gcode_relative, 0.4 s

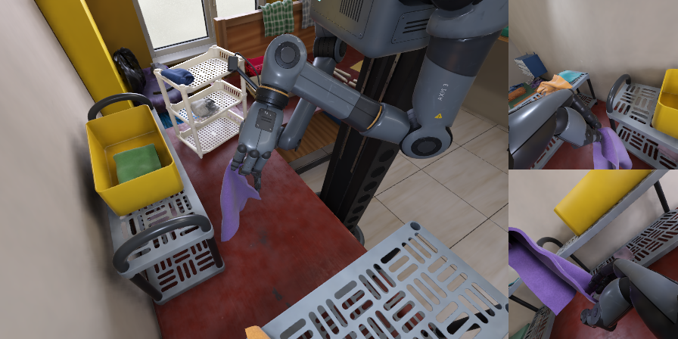R 402 125 162, 19 95 -26, 96 -23 -14, 39, tips 17 19 123, 26 75 125, 6 74 124, -15 75 121. L 426 182 357, 33 -15 -93, -40 -92 0, 0, tips 16 -36 125, 24 -52 125, 6 -53 125, -13 -47 121. Base. Camera 500 534 743, -19 -63 -75, -94 33 -3

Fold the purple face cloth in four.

T1 G91 G1 X0.0 Y0.0 Z0.0 A0.0 B0.0 C0.0 S22.4
T1 M100 (thumb) 0.0 5.7 0.0
T1 M100 (index) -0.7 -8.0 0.1
T1 M100 (middle) 0.0 -6.6 0.0
T1 M100 (ring) 0.1 -6.6 0.0
